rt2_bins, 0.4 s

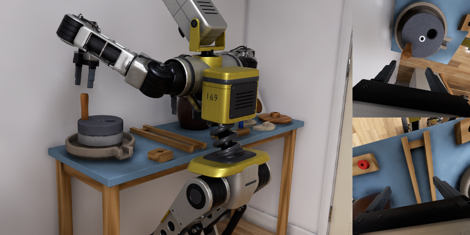R 338 -195 146, 0 0 -100, -1 100 0, 110. L 488 208 278, 1 14 -99, -100 -2 -1, 77. Base. Camera -882 1024 527, 70 -67 -23, -69 -72 2

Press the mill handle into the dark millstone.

0 128 128 128 128 128 128 1 76 158 154 128 128 128 0 128 128 128
